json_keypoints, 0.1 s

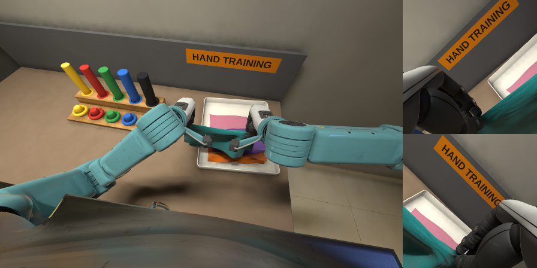R 413 -101 1010, 21 0 -98, 98 2 21, 0, tips 15 32 124, 21 45 124, 4 45 124. L 409 92 1012, 21 0 -98, -98 -1 -21, 0, tips 16 -38 123, 20 -53 125, 4 -54 124. Base. Head 9 57. Camera 117 10 1412, 53 8 -84, 15 -99 0
{"right": {"points": [387.6, -101.3, 1127.7, 402.9, -101.1, 1008.3, 422.5, -100.7, 1012.5], "thumb": [15.0, 32.1, 124.0], "index": [21.5, 45.2, 123.9], "middle": [4.3, 45.4, 124.1]}, "left": {"points": [384.4, 92.2, 1129.1, 399.4, 92.1, 1009.6, 419.0, 92.4, 1013.7], "thumb": [15.5, -38.4, 123.3], "index": [20.5, -53.1, 125.0], "middle": [4.3, -53.7, 124.4]}, "base": [0.0, 0.0, 0.000], "head": [0.149, 1.001]}

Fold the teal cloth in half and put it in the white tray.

{"right": {"points": [387.5, -100.8, 1127.8, 402.9, -100.7, 1008.4, 422.4, -100.4, 1012.5], "thumb": [15.9, 40.5, 121.4], "index": [20.0, 41.8, 122.8], "middle": [4.5, 44.2, 123.2]}, "left": {"points": [384.6, 93.1, 1129.0, 399.6, 93.0, 1009.5, 419.2, 93.2, 1013.6], "thumb": [15.8, -44.6, 121.3], "index": [20.5, -48.1, 123.0], "middle": [4.4, -52.9, 123.9]}, "base": [-0.9, -10.0, 0.000], "head": [0.147, 1.001]}
